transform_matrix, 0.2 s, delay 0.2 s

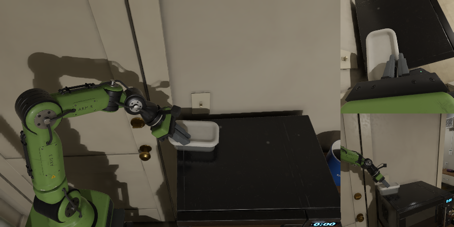R 212 -390 84, -8 -62 -78, -99 12 0, 11. Camera -333 -426 843, 65 9 -75, 2 -99 -10
matrix: -0.090 -0.993 -0.076 0.212 -0.776 0.118 -0.619 -0.390 0.624 0.004 -0.781 0.084; gripper: 0.011

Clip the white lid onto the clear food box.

matrix: -0.090 -0.993 -0.076 0.212 -0.776 0.118 -0.619 -0.390 0.624 0.003 -0.782 0.085; gripper: 0.026
